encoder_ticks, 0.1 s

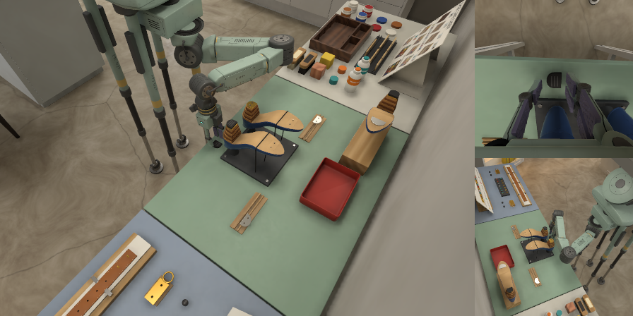R joints -31 95 80 141 85 95 68, 487 -193 842, 12 1 -99, -3 100 0, 43. Torso joints 605. Base. Camera 979 -734 1732, -33 47 -82, 82 58 0
1696,3131,2953,3649,3015,3132,2824,43,605,0,0,2048

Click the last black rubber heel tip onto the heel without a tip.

1696,3121,2982,3655,3045,3121,2821,43,605,0,0,2048
